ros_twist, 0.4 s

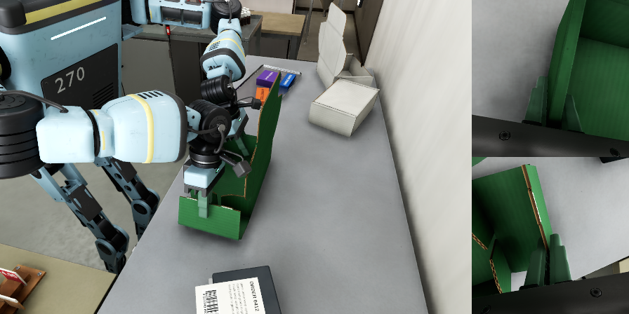R 536 -176 83, 4 -27 -96, 8 -96 27, 2. L 521 124 25, 43 4 -90, 9 -100 0, 9. Base. Camera 756 -536 600, -29 70 -65, 92 39 1

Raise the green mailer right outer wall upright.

right_twist: {linear: {x: -0.010, y: 0.081, z: 0.075}, angular: {x: -0.30, y: -0.01, z: 0.00}}
right_gripper: {position: 0.000}
left_twist: {linear: {x: 0.000, y: 0.000, z: 0.000}, angular: {x: 0.00, y: 0.00, z: 0.00}}
left_gripper: {position: 0.000}
cmd_vel: {linear: {x: 0.000, y: 0.000}, angular: {z: 0.000}}
